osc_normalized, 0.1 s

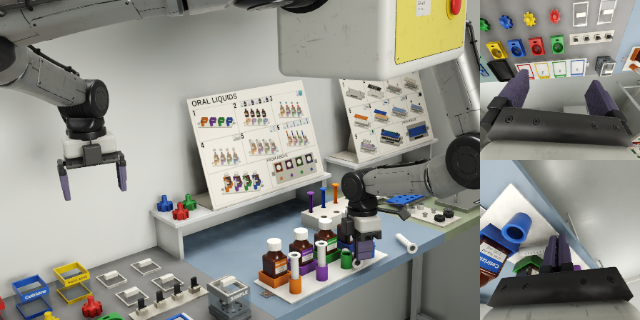R 164 -282 892, -5 5 -100, -79 61 7, 2. L 472 231 1159, 0 0 -100, -47 -88 0, 94. Base. Camera -389 795 1486, 63 -73 -28, -77 -64 -5

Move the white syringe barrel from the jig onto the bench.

[-0.013, 0.005, 0.081, 0.000, 0.000, 0.000, 0.99, 0.000, 0.000, 0.000, 0.000, 0.000, 0.000, -1.00, 0.000, 0.000, 0.000]
